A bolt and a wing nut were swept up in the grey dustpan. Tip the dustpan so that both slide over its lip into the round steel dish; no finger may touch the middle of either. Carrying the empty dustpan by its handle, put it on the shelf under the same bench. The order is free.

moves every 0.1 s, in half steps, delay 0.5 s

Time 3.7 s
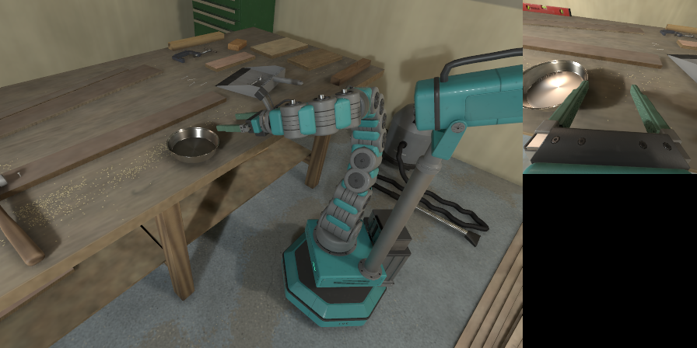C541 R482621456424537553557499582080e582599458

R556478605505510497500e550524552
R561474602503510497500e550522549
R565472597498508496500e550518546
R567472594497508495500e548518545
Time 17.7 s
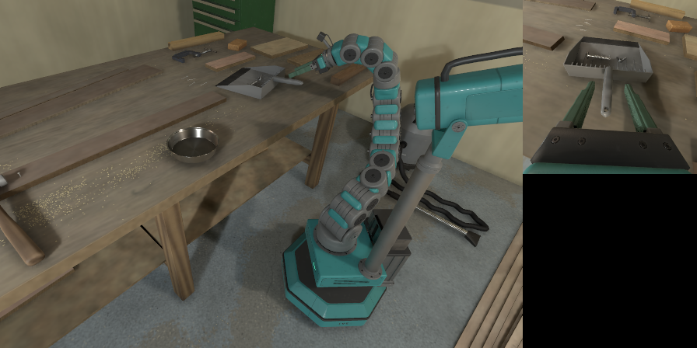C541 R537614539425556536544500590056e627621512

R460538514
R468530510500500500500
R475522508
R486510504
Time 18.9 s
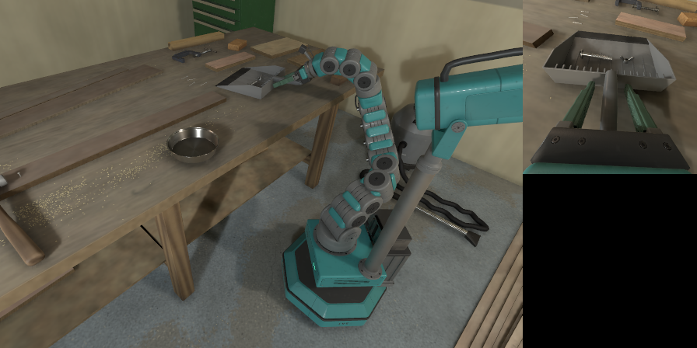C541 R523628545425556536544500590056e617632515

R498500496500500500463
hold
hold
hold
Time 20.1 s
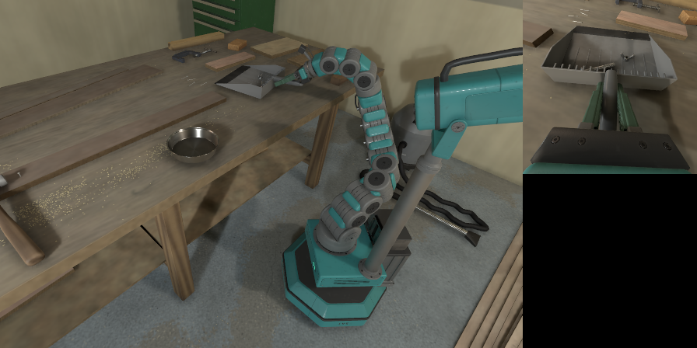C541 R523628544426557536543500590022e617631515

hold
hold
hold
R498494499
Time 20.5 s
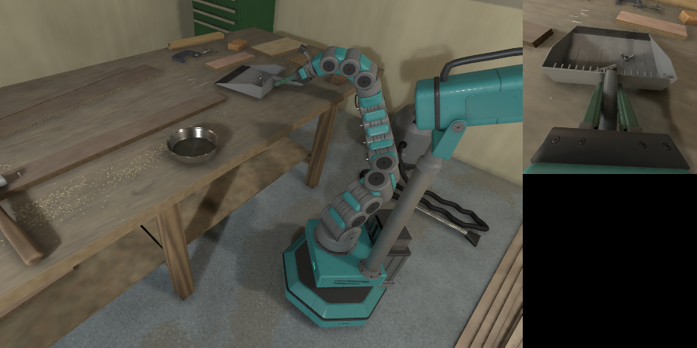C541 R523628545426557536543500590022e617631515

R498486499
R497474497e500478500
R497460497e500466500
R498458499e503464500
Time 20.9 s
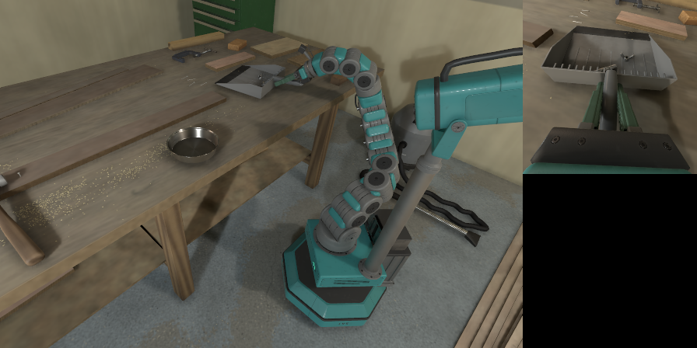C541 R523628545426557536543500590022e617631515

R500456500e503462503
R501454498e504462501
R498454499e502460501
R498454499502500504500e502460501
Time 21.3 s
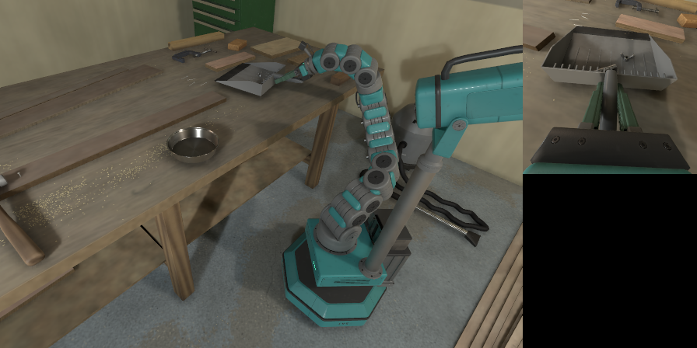C541 R523622544426557536543500590022e617625515

R497464497e500468503
R498464499e500466503
R498458499e500462503
R500460497e502462501
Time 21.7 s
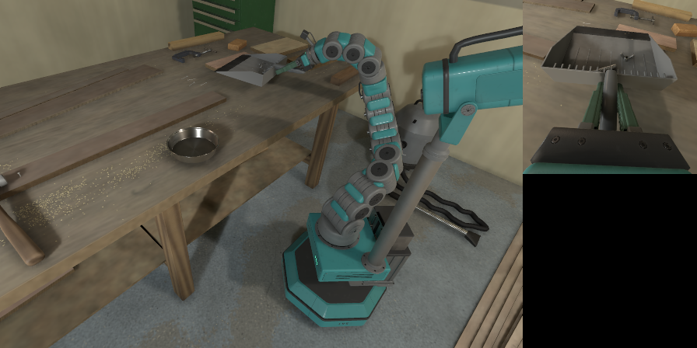C541 R524614545426557536543500590022e617618515

R498468496e500468503
R498478499e500480503
hold
Re502500501
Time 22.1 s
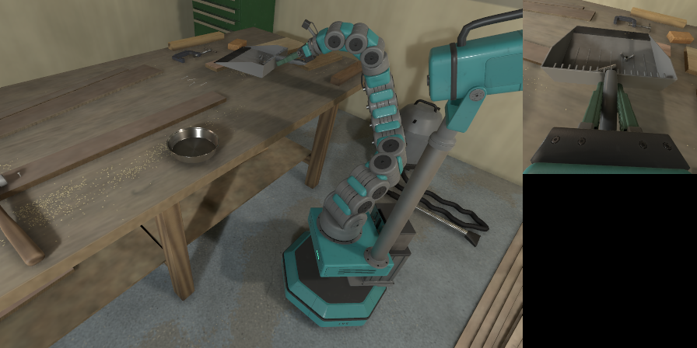C541 R523604545425556536543501590022e617608515

hold
hold
hold
hold
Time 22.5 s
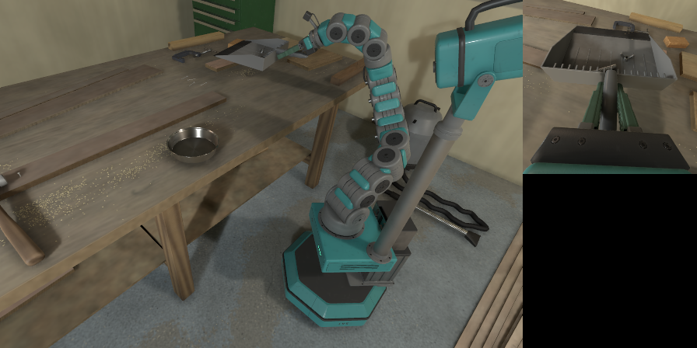C541 R524600545425556536543501590022e617604515

hold
hold
hold
hold
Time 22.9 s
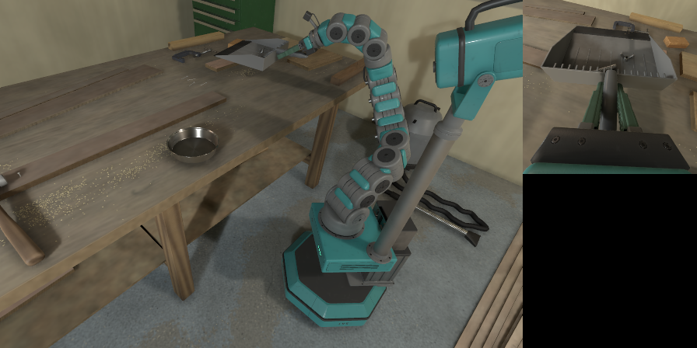C541 R524600545425556536543501590022e617604515

hold
hold
hold
hold
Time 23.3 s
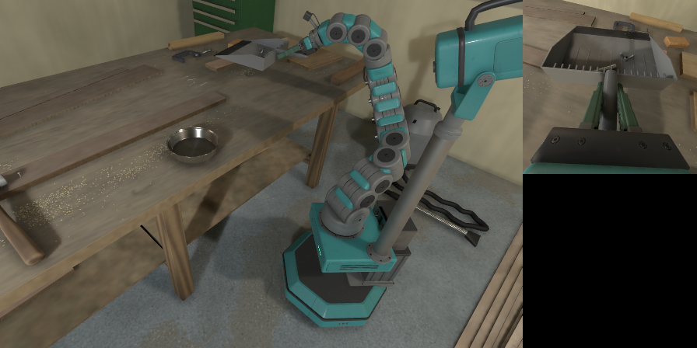C541 R524600545425556536543501590022e617604515

hold
hold
hold
hold
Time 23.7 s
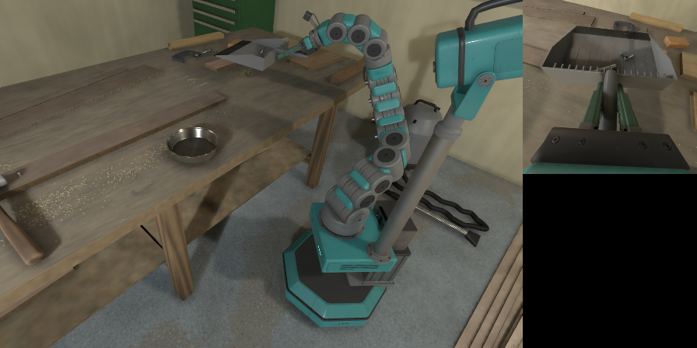C541 R524600545425556536543501590022e617604515

hold
hold
hold
hold
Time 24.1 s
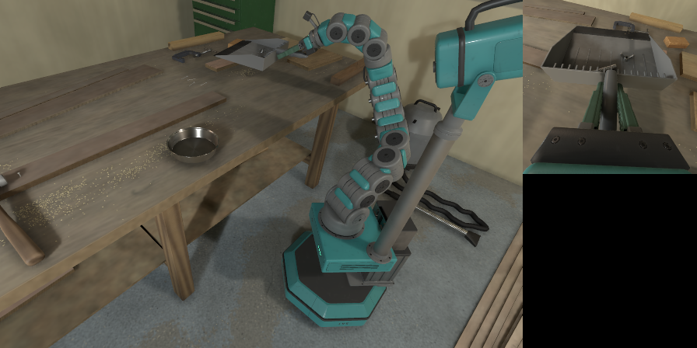C541 R524600545425556536543501590022e617603515

hold
hold
hold
hold
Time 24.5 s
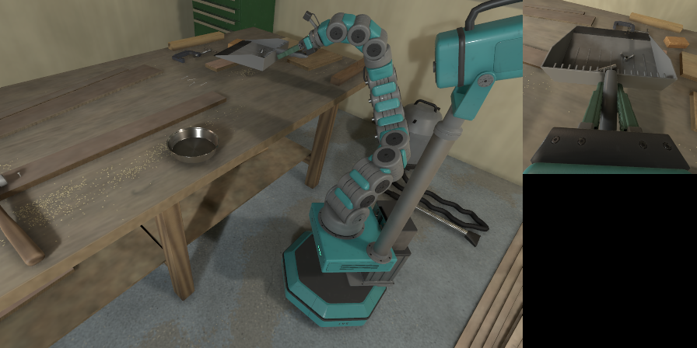C541 R524600545425556536543501590022e617603515

hold
hold
hold
hold
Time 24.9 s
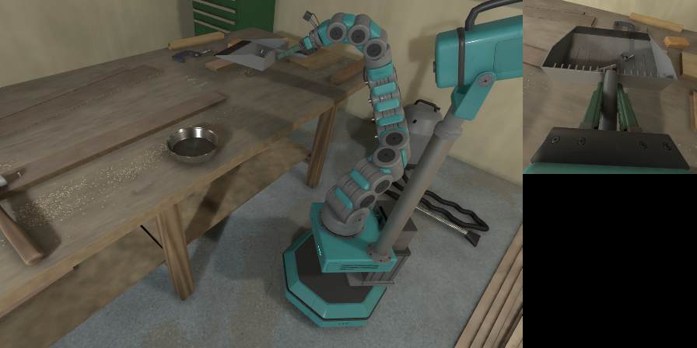C541 R524600545425556536543501590022e617603515

hold
hold
hold
hold
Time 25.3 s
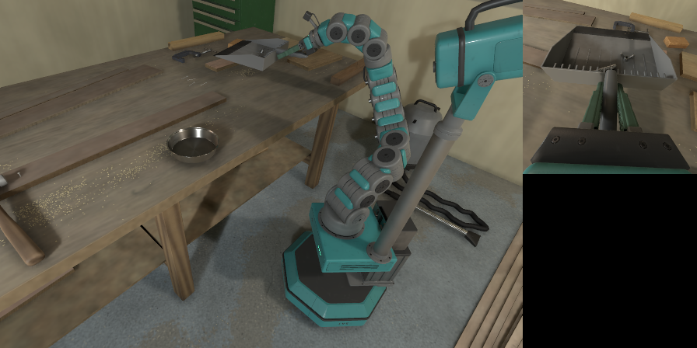C541 R524600545425556536543501590022e617603515

hold
hold
hold
hold
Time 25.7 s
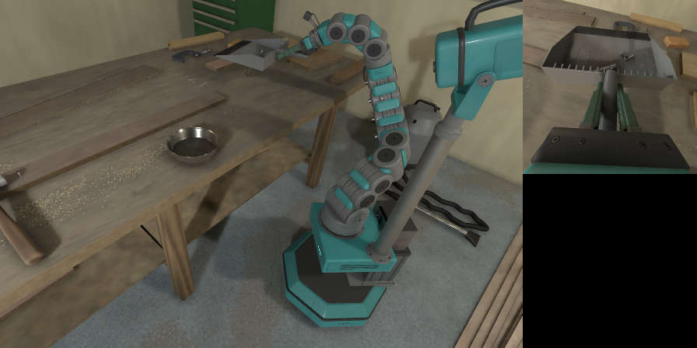C541 R524600545425556536543501590022e617603515

hold
hold
hold
hold
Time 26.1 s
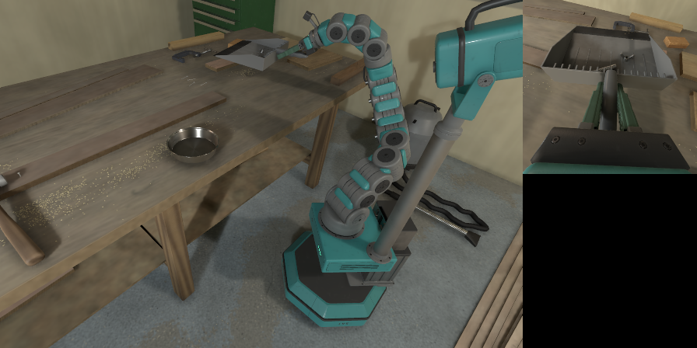C541 R524600545425556536543501590022e617603515

hold
hold
hold
hold
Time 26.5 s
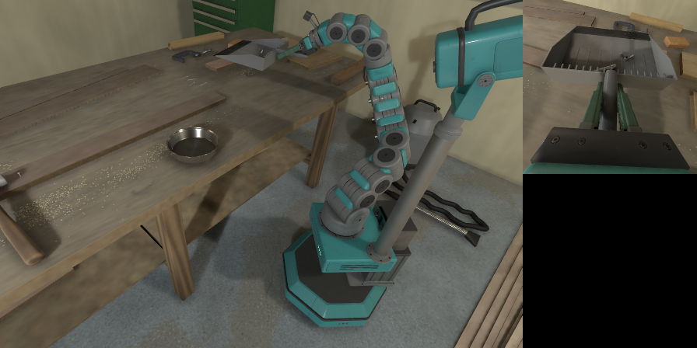C541 R524600545425556536543501590022e617603515

hold
hold
hold
hold
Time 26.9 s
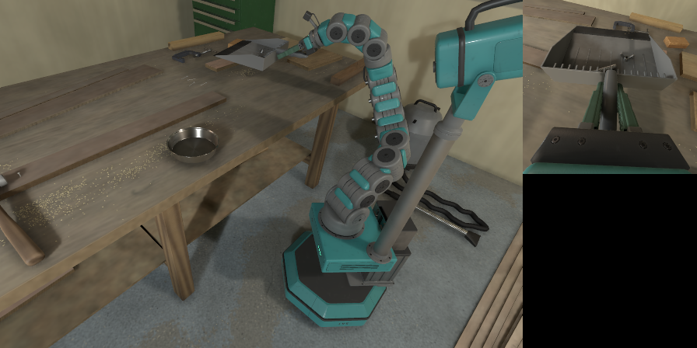C541 R524600545425556536543501590022e617603515

hold
hold
hold
hold
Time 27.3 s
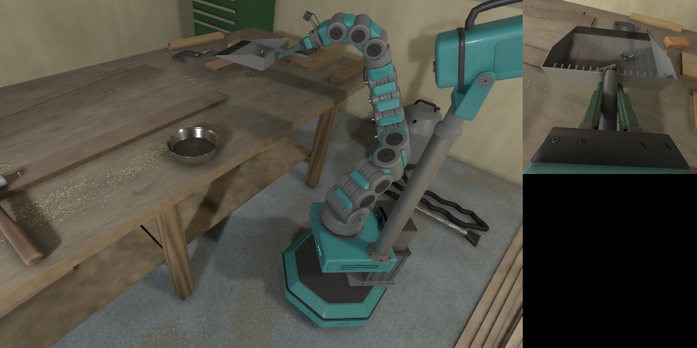C541 R524600545425556536543501590022e617603515

hold
hold
hold
hold
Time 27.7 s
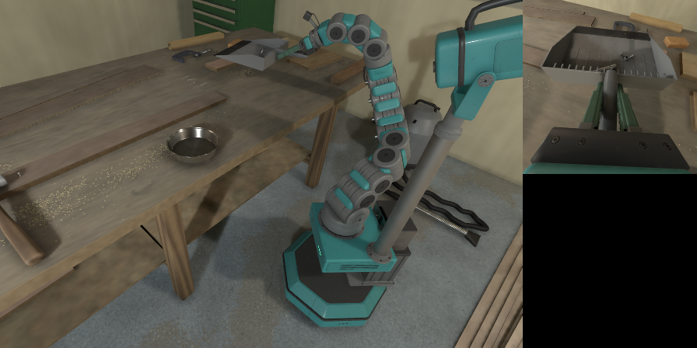C541 R524600545425556536543501590022e617603515

hold
hold
hold
hold
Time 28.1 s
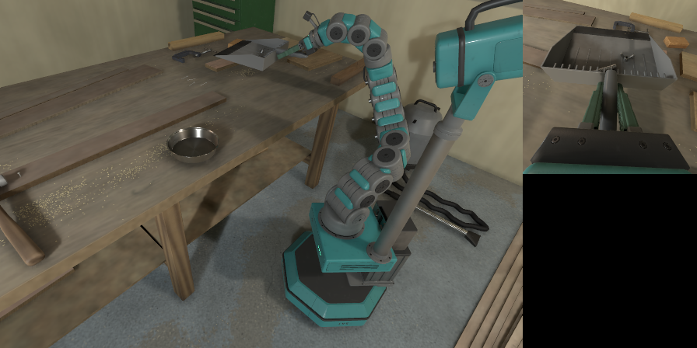C541 R524600545425556536543501590022e617603515

hold
hold
hold
hold
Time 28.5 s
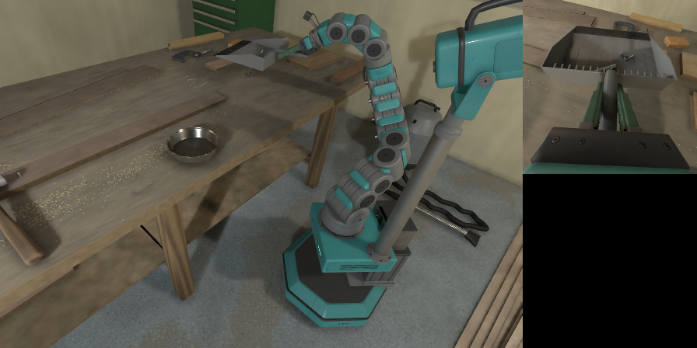C541 R524600545425556536543501590022e617603515

hold
hold
hold
hold
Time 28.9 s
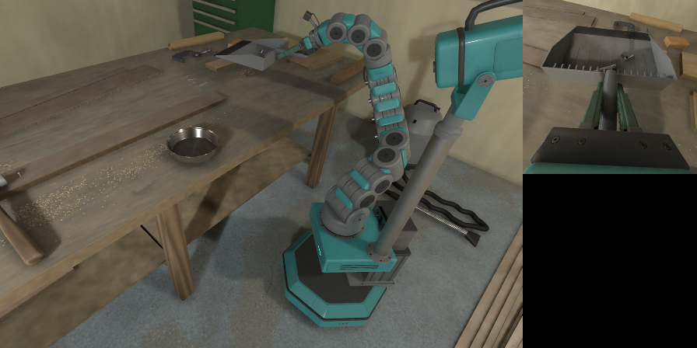C541 R524600545425556536543501590022e617603515

hold
hold
hold
hold
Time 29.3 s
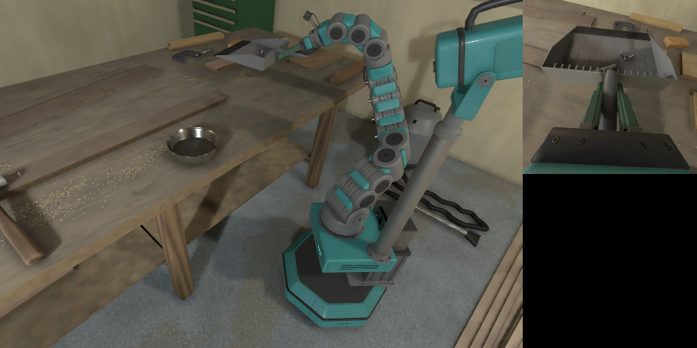C541 R524600545425556536543501590022e617603515

hold
hold
hold
hold
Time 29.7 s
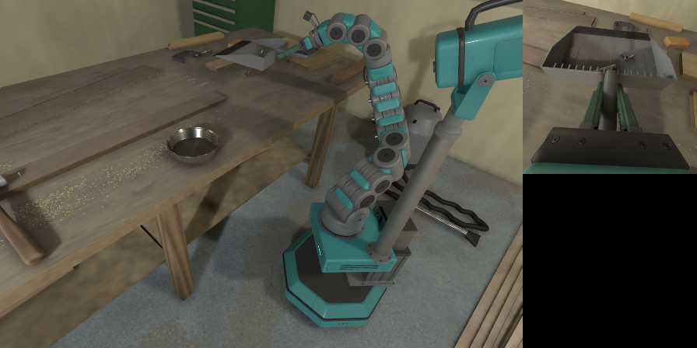C541 R524600545425556536543501590022e617603515

hold
hold
hold
hold
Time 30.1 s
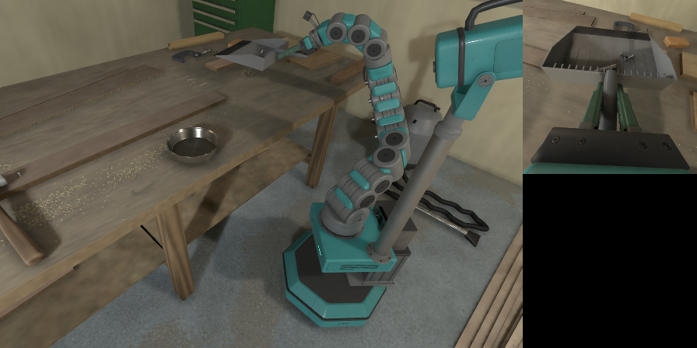C541 R524600545425556536543501590022e617603515

hold
hold
hold
hold
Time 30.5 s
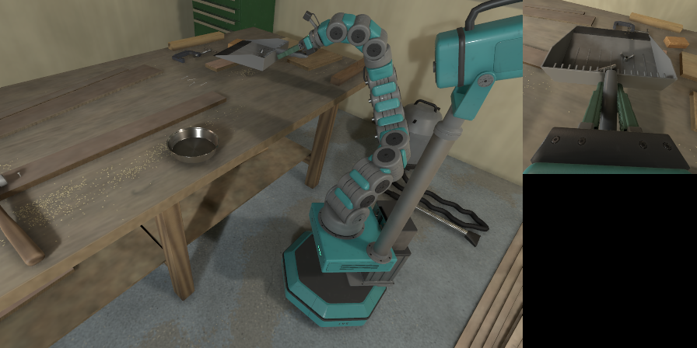C541 R524600545425556536543501590022e617603515

hold
hold
hold
hold
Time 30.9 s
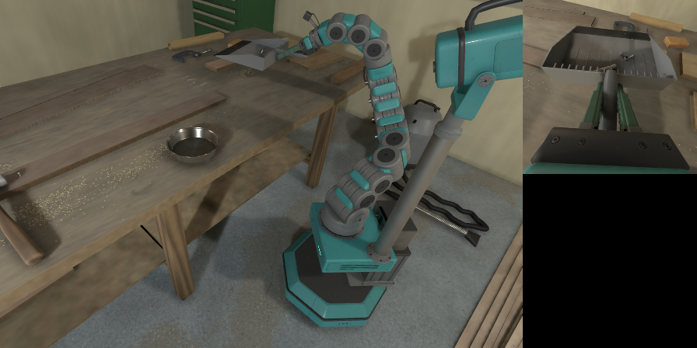C541 R524600545425556536543501590022e617603515

hold
hold
hold
hold
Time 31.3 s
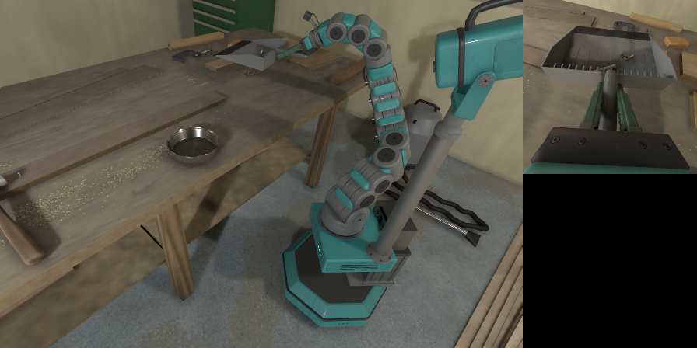C541 R524600545425556536543501590022e617603515

R498498490
R498500480502498501500
R498500467502494501500
R497500453502492501500
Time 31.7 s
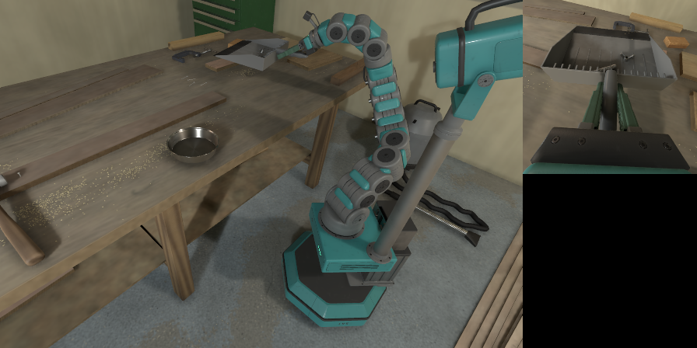C541 R524600545425556536543501590022e617603515

R497502438502490501500e514494483
R497504428500488500500
R497506415500486500500
R496506404500484503500
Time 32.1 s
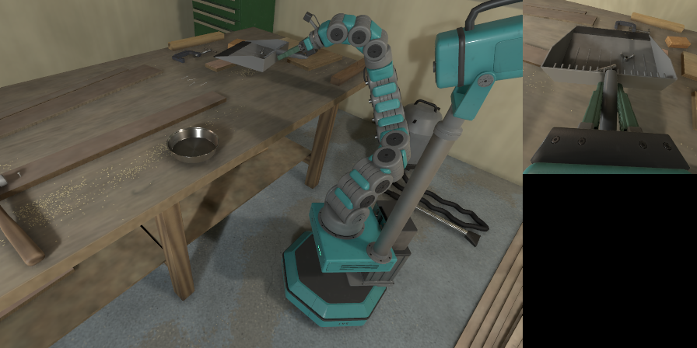C541 R523600542425556535542500591022e617604514

R497504399500482503500
R497504399499482502500
R494506397500482500500
R494508397502482501500
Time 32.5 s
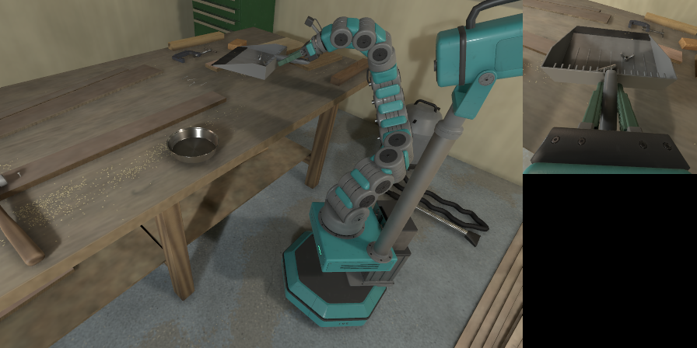C541 R523602525423557528534500594022e620604511

R497508397500484503500
R497508397499484502500
R496510398499482502500
R496512398499482502500
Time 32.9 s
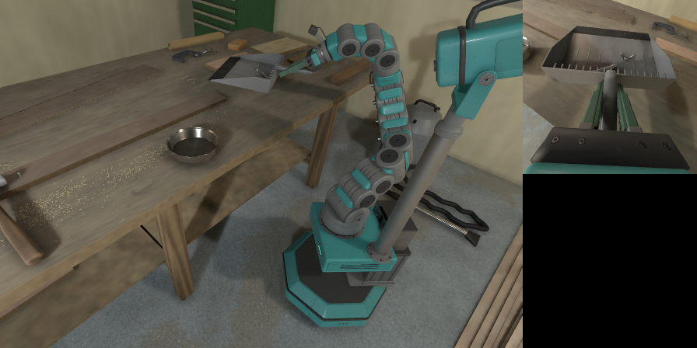C541 R523603503420557518521499598022e621603508

R497512397499482502500
R499512398500482500500
R499512398499482502500
R499512401500484503500
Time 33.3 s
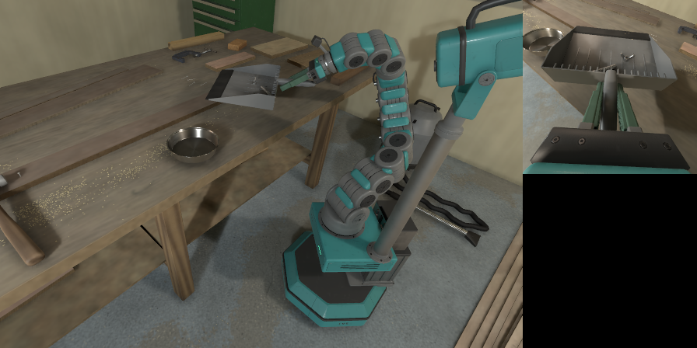C541 R522606481418557507508499600022e621600503

R498510408500486503500
R498510418499486502500
R496508432499488502500
R498504446499490502500
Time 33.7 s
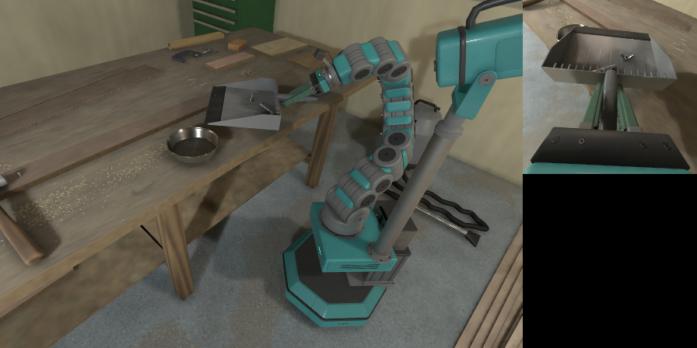C541 R522608461418557498496499600022e622596497

R499502463499494502500
R498500477499496502500
R497498487
hold
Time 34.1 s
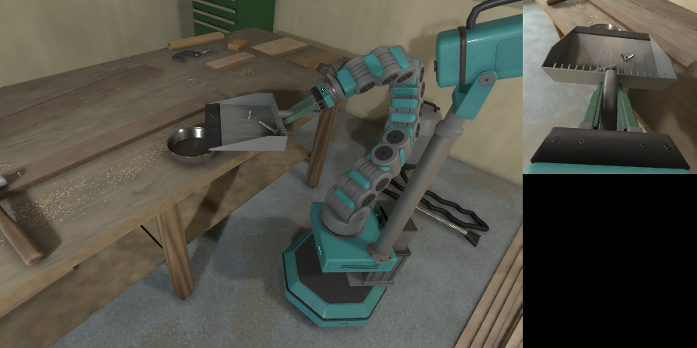C541 R522612440419557488485499599022e624588486

hold
hold
hold
hold
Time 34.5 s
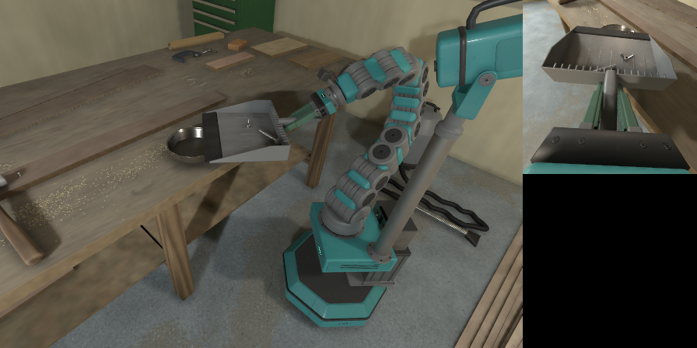C541 R522612434419557485481499598022e624586483

R499500502
hold
hold
hold
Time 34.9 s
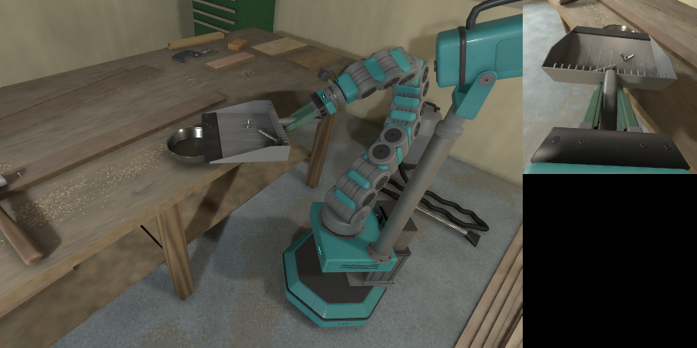C541 R522612434419557485481499598022e624586483

hold
hold
R497498500497500503500
hold
